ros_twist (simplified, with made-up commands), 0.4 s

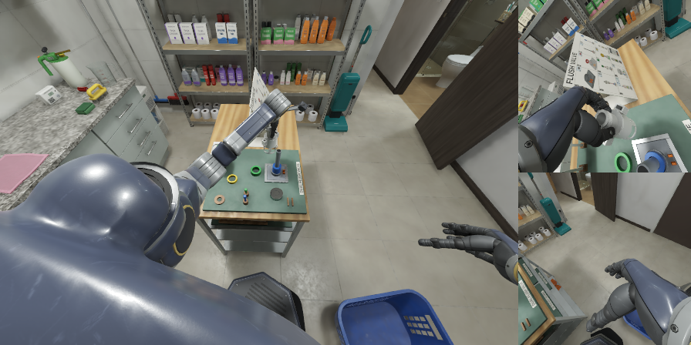R 436 -262 301, 17 57 -80, 79 -57 -23, 96, tips 15 -12 123, 21 106 124, 4 106 125, -13 107 122, -28 104 102. L 644 313 213, 0 0 -100, -74 -67 0, 26, tips 15 -24 124, 25 -64 125, 5 -65 125, -10 -42 56, -22 -42 51. Head 32 53. Camera 103 33 726, 50 32 -80, 53 -85 -1

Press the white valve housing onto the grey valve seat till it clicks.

right_twist: {linear: {x: 0.000, y: 0.000, z: 0.000}, angular: {x: 0.00, y: 0.00, z: 0.00}}
right_gripper: {position: 0.096}
right_thumb: {thumb_x: 0.000, thumb_y: 0.000, thumb_z: 0.000}
right_index: {index_x: 0.000, index_y: 0.000, index_z: 0.000}
right_middle: {middle_x: 0.000, middle_y: 0.000, middle_z: 0.000}
right_ring: {ring_x: 0.000, ring_y: 0.000, ring_z: 0.000}
right_little: {little_x: 0.000, little_y: 0.000, little_z: 0.000}
left_twist: {linear: {x: -0.018, y: -0.021, z: 0.068}, angular: {x: 0.01, y: 0.01, z: -0.68}}
left_gripper: {position: 0.011}
left_thumb: {thumb_x: 0.000, thumb_y: 0.000, thumb_z: 0.000}
left_index: {index_x: 0.000, index_y: 0.000, index_z: 0.000}
left_middle: {middle_x: 0.000, middle_y: 0.000, middle_z: 0.000}
left_ring: {ring_x: 0.000, ring_y: 0.000, ring_z: 0.000}
left_little: {little_x: 0.000, little_y: 0.000, little_z: 0.000}
head: {pan: 0.00, tilt: 0.00}
